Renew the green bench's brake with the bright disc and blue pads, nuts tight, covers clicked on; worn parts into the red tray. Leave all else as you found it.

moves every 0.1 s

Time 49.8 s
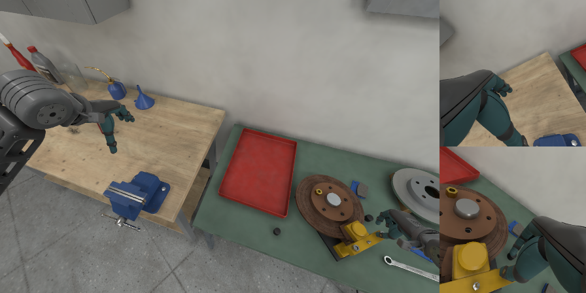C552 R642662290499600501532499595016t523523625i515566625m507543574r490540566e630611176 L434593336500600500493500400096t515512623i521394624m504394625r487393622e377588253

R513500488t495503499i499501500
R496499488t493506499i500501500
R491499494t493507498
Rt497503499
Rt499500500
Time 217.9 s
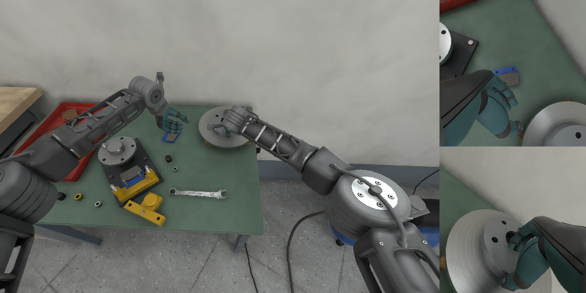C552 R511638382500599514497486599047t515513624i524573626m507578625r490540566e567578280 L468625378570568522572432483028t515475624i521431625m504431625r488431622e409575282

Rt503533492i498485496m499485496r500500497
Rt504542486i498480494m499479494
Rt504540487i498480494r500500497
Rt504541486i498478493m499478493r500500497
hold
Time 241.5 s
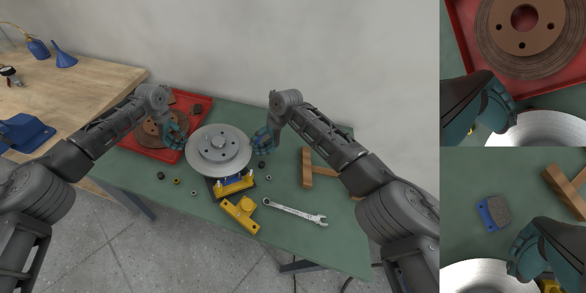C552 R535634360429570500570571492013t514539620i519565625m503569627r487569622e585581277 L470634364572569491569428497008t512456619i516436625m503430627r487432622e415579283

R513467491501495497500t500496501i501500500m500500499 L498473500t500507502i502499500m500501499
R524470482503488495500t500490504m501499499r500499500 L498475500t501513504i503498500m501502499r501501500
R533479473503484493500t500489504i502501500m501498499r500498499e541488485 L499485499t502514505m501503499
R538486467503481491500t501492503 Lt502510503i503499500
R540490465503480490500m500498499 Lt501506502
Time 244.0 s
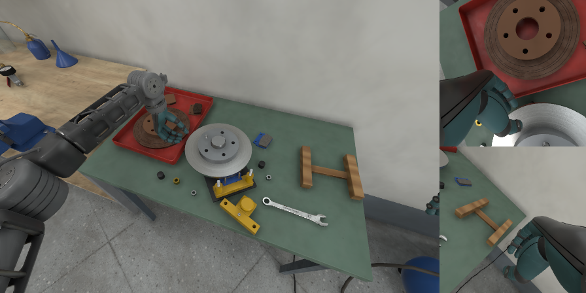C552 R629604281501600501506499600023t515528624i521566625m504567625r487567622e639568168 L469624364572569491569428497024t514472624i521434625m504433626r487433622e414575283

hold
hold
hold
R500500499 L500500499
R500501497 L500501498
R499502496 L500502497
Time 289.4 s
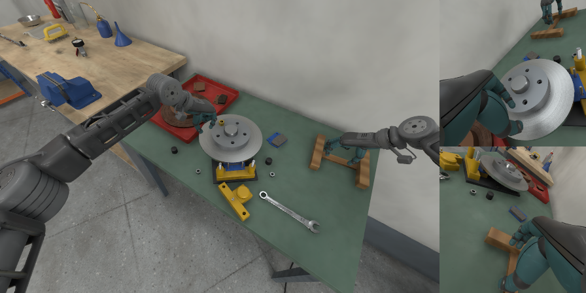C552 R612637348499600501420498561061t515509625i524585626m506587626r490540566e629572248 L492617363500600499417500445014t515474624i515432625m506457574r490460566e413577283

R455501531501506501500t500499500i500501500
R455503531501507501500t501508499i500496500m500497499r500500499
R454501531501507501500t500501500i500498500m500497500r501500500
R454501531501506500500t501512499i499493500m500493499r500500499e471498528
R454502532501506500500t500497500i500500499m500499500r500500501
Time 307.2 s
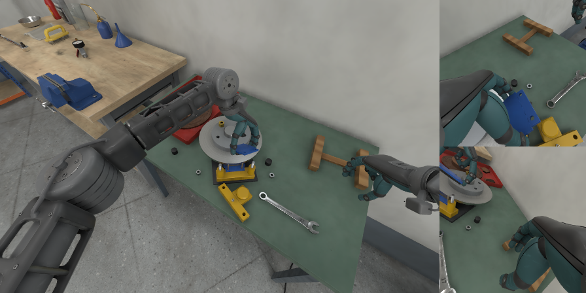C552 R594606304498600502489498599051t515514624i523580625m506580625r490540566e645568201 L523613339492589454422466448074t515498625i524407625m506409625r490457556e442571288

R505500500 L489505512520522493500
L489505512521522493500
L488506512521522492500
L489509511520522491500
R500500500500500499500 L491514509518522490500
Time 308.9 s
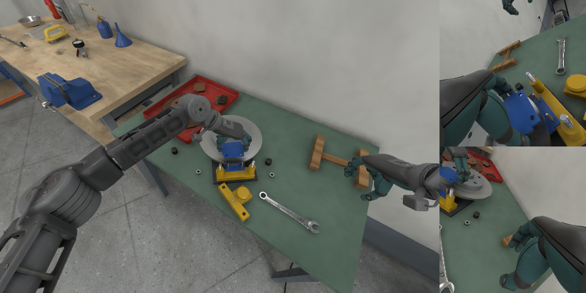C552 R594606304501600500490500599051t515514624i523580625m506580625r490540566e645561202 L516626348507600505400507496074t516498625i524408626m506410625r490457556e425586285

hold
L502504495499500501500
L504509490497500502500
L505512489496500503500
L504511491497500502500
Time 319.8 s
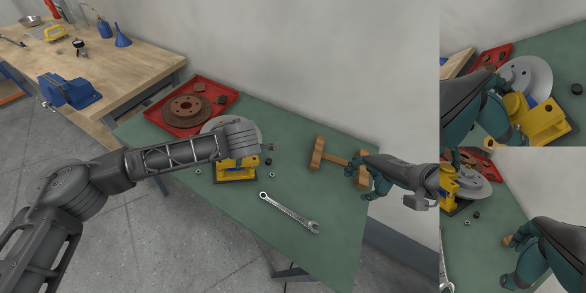C552 R594606304501600500490500599051t515514624i523580625m506580625r490540566e645561202 L518621338501600499509499400075t515497625i524407626m507407625r490458556e431580287

L500503501
L500503500
L500504500
L500504501e500499500
L500503501e500499500
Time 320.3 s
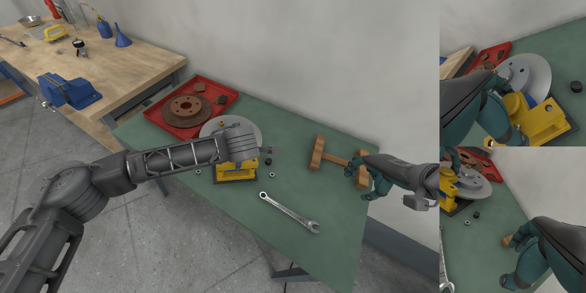C552 R594606304501600500490500599051t515514624i523580625m506580625r490540566e645561202 L518625338501600499509499400075t515497625i524407626m507407625r490458556e431582286

L500503501
L500504500
L500504500
L500504501
L500503501
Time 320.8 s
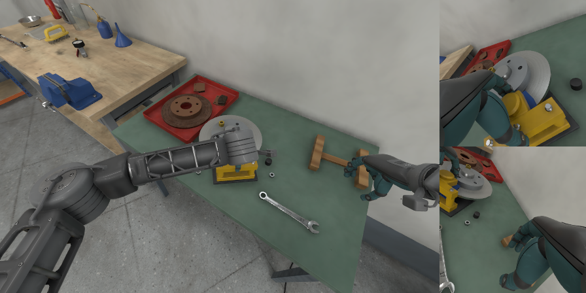C552 R594607304501600500490500599051t515514624i523580625m506580625r490540566e645561202 L518628338501600499509499400075t515497625i524407626m507407625r490458556e431583286

L500503501
hold
L500498500
hold
hold
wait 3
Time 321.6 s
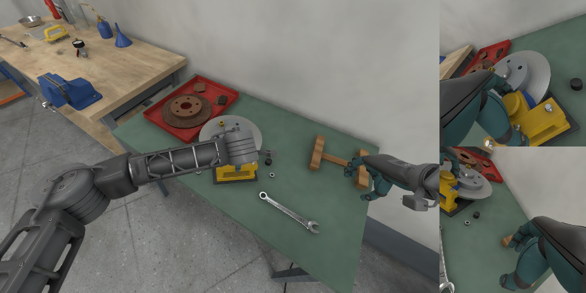C552 R594607304501600500490500599051t515514624i523580625m506580625r490540566e645561202 L518628338502600499509499400075t515497625i524407626m507407625r490458556e431583286

L500500500t501475498i499511500m499513499
Lt500494500i500503500m500503500
Lt500502500i500499500m500499500
Lt500503500i500497500m500497500
Lt500507500i500494500m500494500r500500501
Lt500509500i500492500m500492500r500501505
Lt500506500i500496500m500495500r500502506
Lr500502506
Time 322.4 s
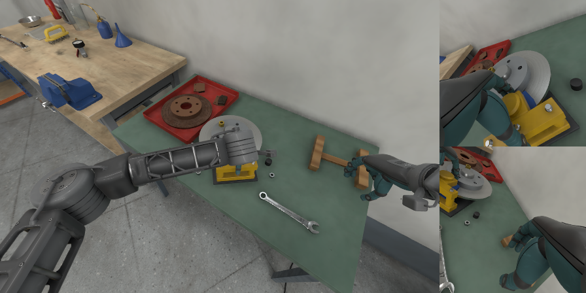C552 R594607304501600500490500599051t515514624i523580625m506580625r490540566e645561202 L518628338502600499509499400095t515509624i524398625m507399625r490459560e431583286

Lt500499500r500501505
hold
Lr500500502
Lr500500501
hold
L500498500
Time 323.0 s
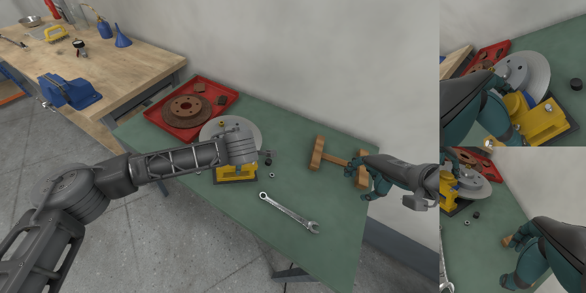C552 R594607304501600500490500599051t515514624i523580625m506580625r490540566e645561202 L518628338501600499509499400094t515507624i524399625m507399625r490460566e431583286

L500490500
L500483500
L500482500
L500485500
L501491500
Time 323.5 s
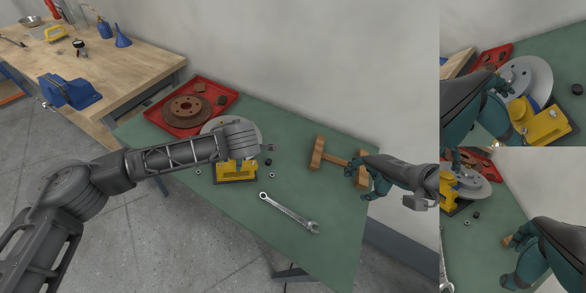C552 R594607304501600500490500599051t515514624i523580625m506580625r490540566e645561202 L518621338502600499509499400094t515508624i524399625m507399625r490460566e431580287

hold
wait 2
Li499499500m500503500
Lt500502500i497498500m499518497
Lt500503499i494497499m498545481
Lt500504499i493497498m499551458
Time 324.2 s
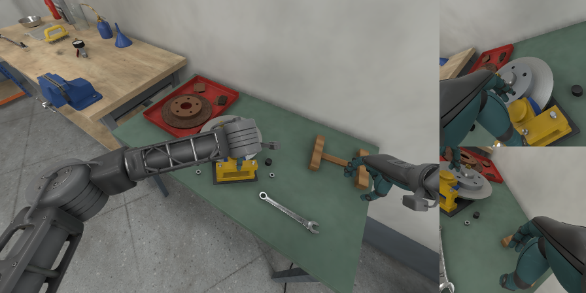C552 R594607304501600500490500599051t515514624i523580625m506580625r490540566e645561202 L518620338501600499509499400085t515509624i521397625m505422620r490460566e432580287

Lm501535456
Li497498499m501512471
Lm501502489
Lm500500496
hold
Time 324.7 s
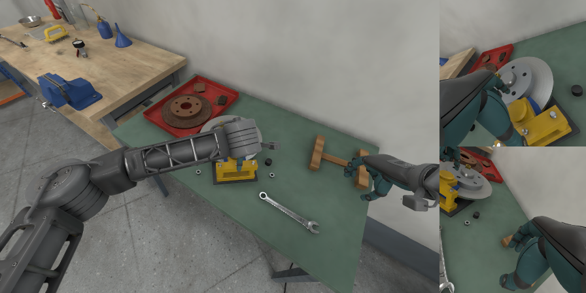C552 R594607304501600500490500599051t515514624i523580625m506580625r490540566e645561202 L518620338501600499509499400072t515512623i515394624m506456574r490460566e432580287

Lm500500499
L502498500500502500500t500494501i500512502
L510492499500508500500t500489501i500518502
L521490497501514500500t500487501i500516501
L535503496501519500500t500487500i500512500e516499501
L545519494500522500500t500488500i500511500e523505500
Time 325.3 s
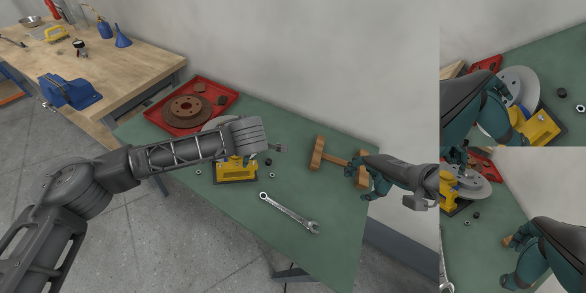C552 R594607304501600500490500599051t515514624i523580625m506580625r490540566e645561202 L527619337501600499490500401048t515498624i515414625m506456574r490460566e436579287

L550527493500524500500t500488500i500512500e529510499
L550528493501524500500t500488500i500512500e530512497
L547529494501523500500t500489500i500507500e530513495
L541532495501521500500t500491500i500505500e528513494
L524534497501515499500t500502500
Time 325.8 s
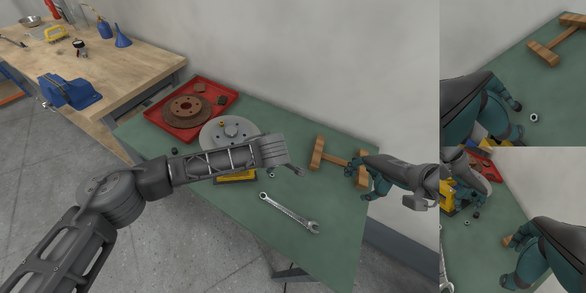C552 R594607304501600500490500599051t515514624i523580625m506580625r490540566e645561202 L553634334499600500449500414023t515480624i515428626m506456574r490460566e452585285

L507532499501508499500t501493499i501513498m500500499r500500499
L499520500t500496500i500502500m500500501r500500501
Lm500500501r500500501
Lt500495499i500502499m500500501r500499500
Lt500499500i500498500r500499500
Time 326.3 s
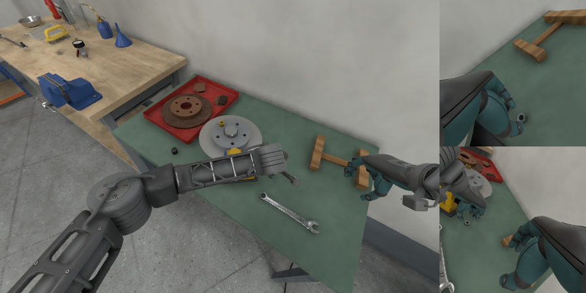C552 R594607304501600500490500599051t515514624i523580625m506580625r490540566e645561202 L555642333500600501443501418016t515475624i516433625m506456575r490460566e453589284

Li499498500r499500500
Lr500501500
hold
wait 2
L500501500
L500503500
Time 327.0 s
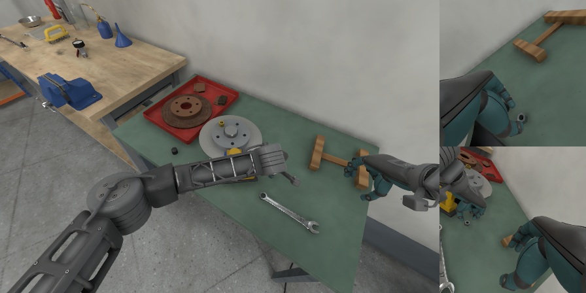C552 R594607304501600500490500599051t515514624i523580625m506580625r490540566e645561202 L554642333500600501443501418016t515475624i515432625m506456575r490460566e453589284

L500505500
L500506500500499500500
L500506500
L501506500
L500506500
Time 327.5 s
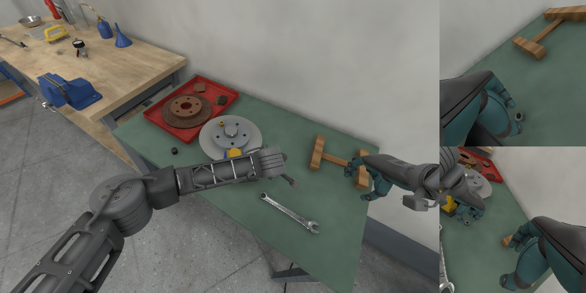C552 R594607304501600500490500599051t515514624i523580625m506580625r490540566e645561202 L555645333500600501444501417016t515475624i515432625m506456575r490460566e453591284

L500505500499499500500
L500505500
L500505500
L500506500
L500506500
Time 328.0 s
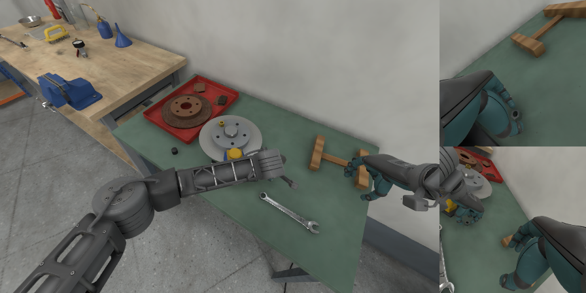C552 R594607304501600500490500599051t515514624i523580625m506580625r490540566e645561202 L555648333500600500445500417016t515475624i515432625m506456575r490460566e454592283

L500506500
L500505500
L500500500
hold
Li500499501
hold
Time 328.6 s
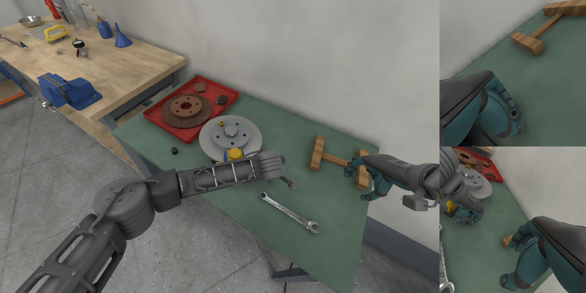C552 R594607304501600500490500599051t515514624i523580625m506580625r490540566e645561202 L555649334500600500445500417016t515475624i515432625m506456575r490460566e454593283

hold
Li500498500
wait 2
L500500500t500495500i500505500
hold
Lt500495500i500506500
Lt500496500i500506500
Lt499496500i500506500
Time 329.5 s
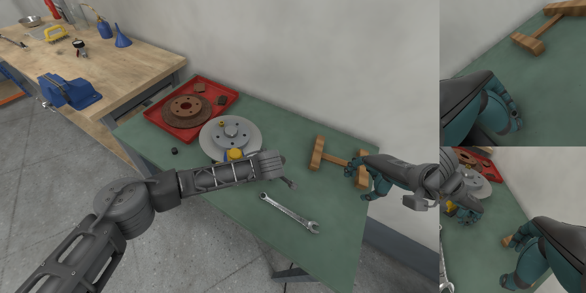C552 R594607304501600500490500599051t515514624i523580625m506580625r490540566e645561202 L555649334500600500445500417008t515470624i515437626m506456575r490460566e454593283

Lt500496500i501506500
Lt500498499i501504499
Lt501493498i501508497m500500498r500499499
Lt502487496i502513495m500500497r500500497
Lt502485495i502514495m500500497
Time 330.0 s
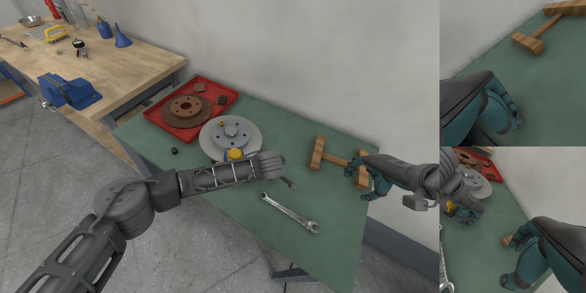C552 R594607304501600500490500599051t515514624i523580625m506580625r490540566e645561202 L555649334500600500445500417005t515469624i516441625m506456573r490460565e454593283

Lt502485495m500500497r500500497
Lm500500497r500500497
Lm500500497r500500497
Lm500500497r500500497
hold
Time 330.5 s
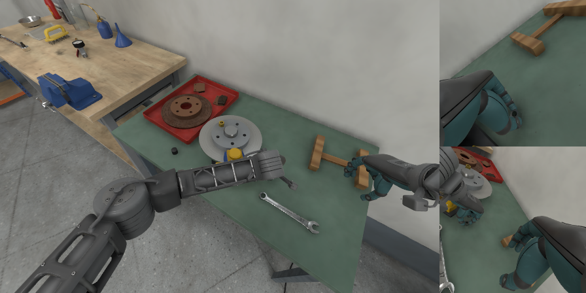C552 R594607304501600500490500599051t515514624i523580625m506580625r490540566e645561202 L555649333500600500445500417004t515468624i516441625m506456569r490460560e454593283

L500498500m500500497r500499497
L500488500
L499475500500498500500m500500497r500499498
L492464500500492500500
L484458500500486500500m500500497r500499499
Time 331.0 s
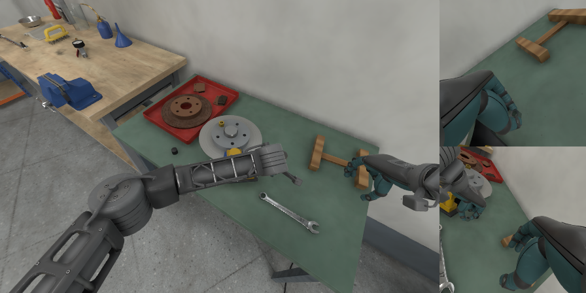C552 R594607304501600500490500599051t515514624i523580625m506580625r490540566e645561202 L553640333501600500449500414004t515468624i516441625m506456565r490459556e452589284

L476458500500482500500e485479507
L470460499500480500500
L468460499500480501500
L469462500500481501500
L475475500500485500500
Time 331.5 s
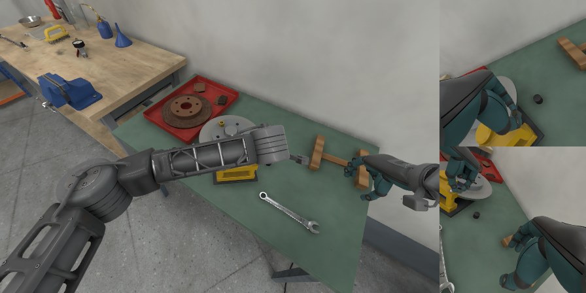C552 R594607304500600500490500599051t515514624i523580625m506580625r490540566e645561202 L538618333501600501482501402004t515467624i516441625m507456563r490458556e444580287

L483490500500490500500
L491498499
hold
hold
hold
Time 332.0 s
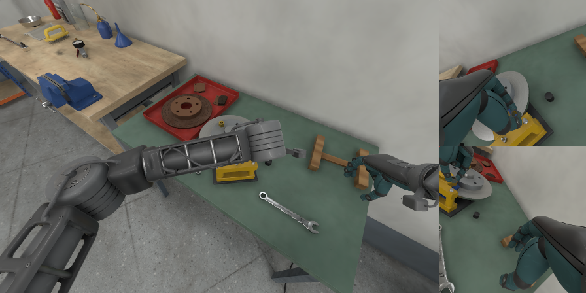C552 R594607304501600500490500599051t515514624i523580625m506580625r490540566e645561202 L533615333501600501491501400004t515467624i516441625m507456563r490458556e441579287

L500507500
L500513500
L500515500
L500513501
L500508501
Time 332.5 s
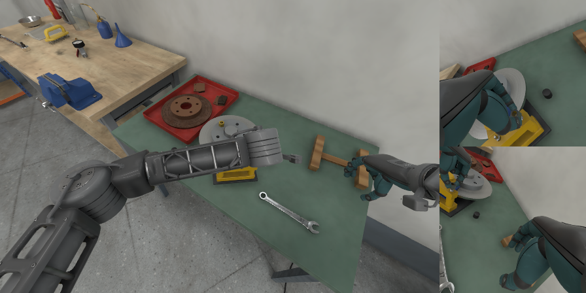C552 R594607304501600500490500599051t515514624i523580625m506580625r490540566e645561202 L533621333501600501491501400004t515467624i516441625m507456563r490458556e441582287

hold
hold
hold
L500502499
L500504500
L500505500
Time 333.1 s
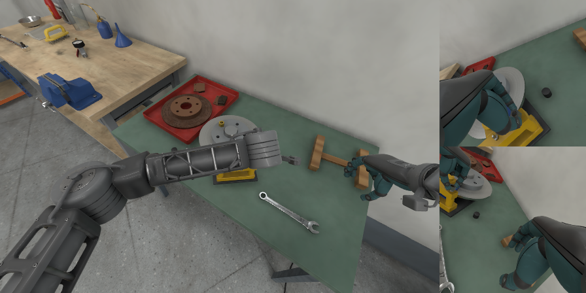C552 R594607304501600500490500599051t515514624i523580625m506580625r490540566e645561202 L533623333501600501491501400004t515467624i516441625m507456563r490458556e441582287

L500505500
L500506500
L500500500
hold
L500500500
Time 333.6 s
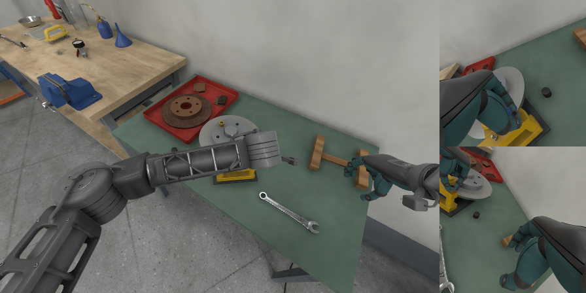C552 R594607304501600500490500599051t515514624i523580625m506580625r490540566e645561202 L533623333501600501491501400004t515468624i516441625m507456563r490458556e441583287

hold
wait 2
L500500500500508500500
L500500500500517500500
L500500500500524500500
L500500500500528500500
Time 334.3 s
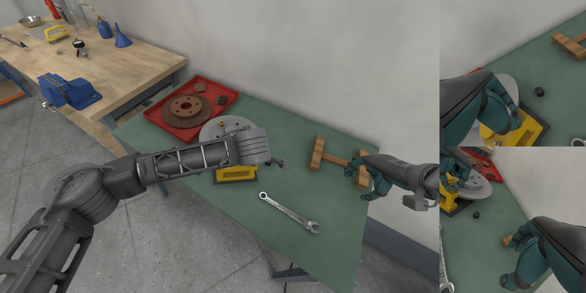C552 R594607304501600500490500599051t515514624i523580625m506580625r490540566e645561202 L533623333500600501464501407004t516468624i516441625m507456563r490458556e436583286

L500500499500526500500
L500501500500520500500t501489497i502511497m500499500r500499500
L500501500500511500500t500497499i500504499m500499500e494497500
Lt500501500i500499500m500501500r500501500
Lt500503500i500497500m500501500r500501500
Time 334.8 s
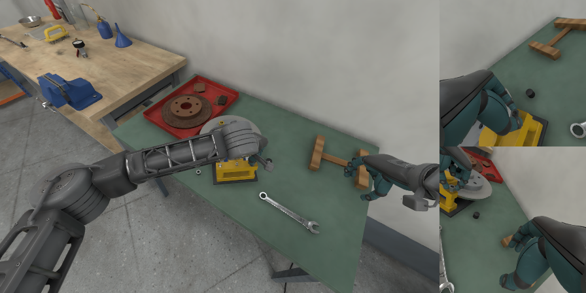C552 R594607304501600500490500599051t515514624i523580625m506580625r490540566e645561202 L533623333500600501442501418007t516469624i515439626m507456563r490458556e431583286

Lt500504500i500496500
L500500500
Lt500501500i500496500m500500502r500500502
Lt499500500m500501505r500501505
Lm500501508r500502507
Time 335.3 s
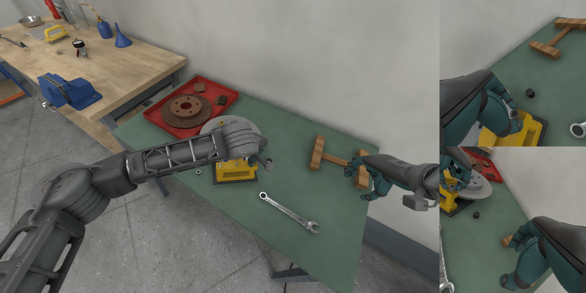C552 R594607304501600500490500599051t515514624i523580625m506580625r490540566e645561202 L533623333500600501443501418012t516472624i516434626m507457566r490459559e431583286

Lr500501506
Lt499501500m500500504r500500505
Lm500499503r500500503
Lm500500502
Lm500500502
L500499500499500500500m499500502
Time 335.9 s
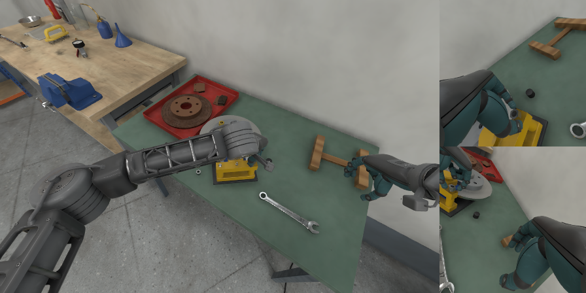C552 R594607304501600500490500599051t515514624i523580625m506580625r490540566e645561202 L533623333500600501443501418013t515473624i516434626m507457573r490460566e431583286

L498498500
L493498504
L487499507
L486500500
L491501489
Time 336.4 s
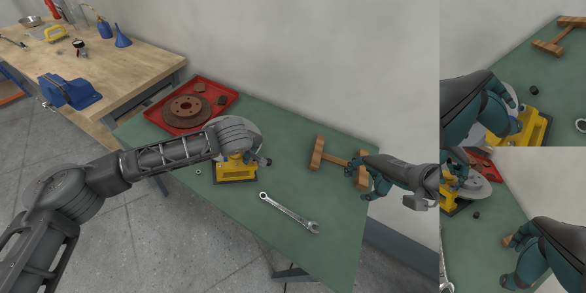C552 R594607304501600500490500599051t515514624i523580625m506580625r490540566e645561202 L529622334500600500443500418013t515473624i516434626m506457574r490460566e427583285

L507501481
L523500482
L531500497i500503499
L528502513i501509498
L502501525i500503499
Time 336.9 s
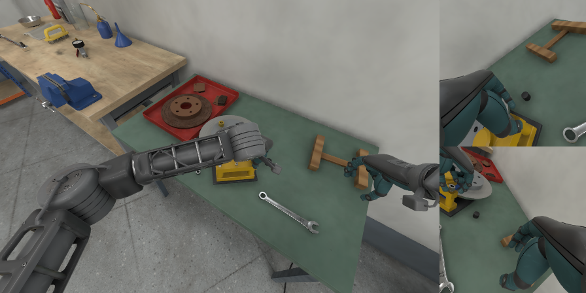C552 R594606304501600500490500599051t515514624i523580625m506580625r490540566e645561203 L538623332500600500443500418013t515473624i515433625m506457574r490460566e435584287

L478499523
L469500503t498498500e473498498
L473500485
L498499475t495496499
L521501478t499499500
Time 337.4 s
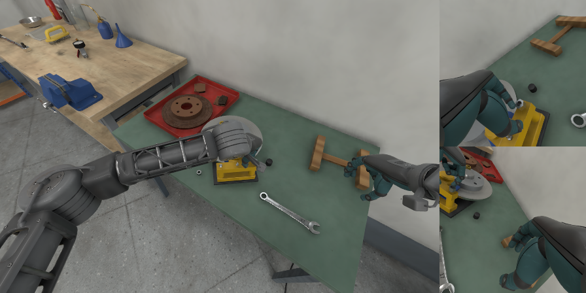C552 R594607304500600500490500599051t515514624i523580625m506580625r490540566e645561202 L529622331500600501443501418013t515473624i515432625m506457574r490460566e427584285

L531501497
L528501513
L501500525
L477499523i500501500
L469500503
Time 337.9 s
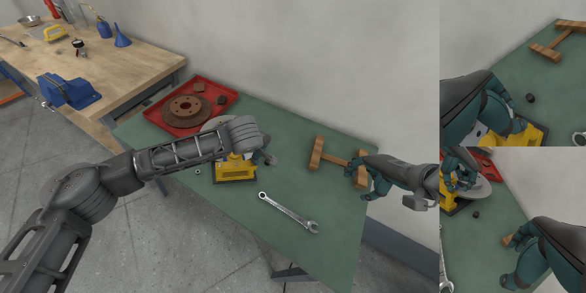C552 R594607304501600500490500599051t515514624i523580625m506580625r490540566e645561203 L535622336501600499442500418017t524477625i515433625m506457574r490460566e433584286

L473500485e472500497
L498500475t495496499e490499499
L521501478t499499500
L531501497
L527501513t501500500i502509499
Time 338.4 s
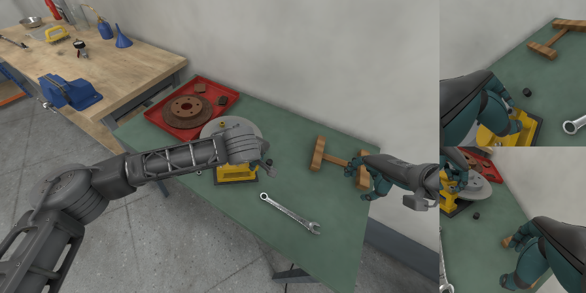C552 R594606304501600500490500599051t515514624i523580625m506580625r490540566e645561202 L536623330500600500443500418014t514473625i515431626m506457574r490460566e432584286

L501500525i500503500
L478499523
L469500503
L474500485t490495499
L498500475t495496499e490499499
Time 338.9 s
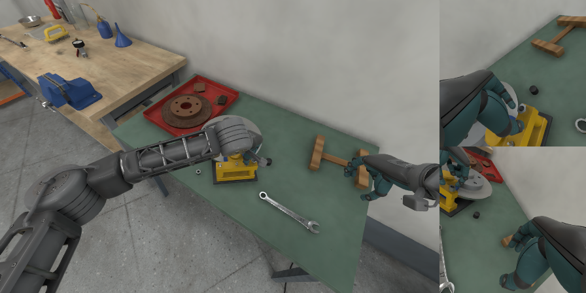C552 R594607304500600500490500599051t515514624i523580625m506580625r490540566e645561202 L529622333501600500443500418013t516474625i515434626m506457574r490460566e427584285

L521501478t499499500
L531500497
L528501513i502509498
L501500525i501503499
L477499523i500501500
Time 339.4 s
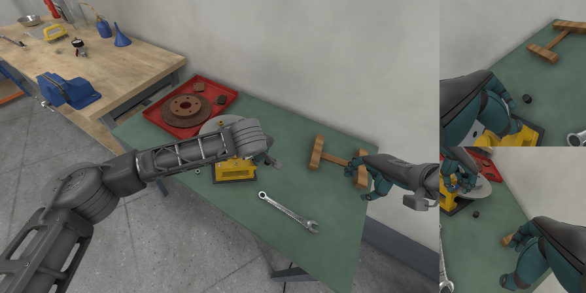C552 R594606304501600500490500599051t515514624i523580625m506580625r490540566e645561203 L537622335501600500442500418013t518474625i516434625m506457574r490460566e435583287

L469500503i499499500
L474500485
L498500475t496496499
L521501478t499499499e513498502
L531501497e526495504
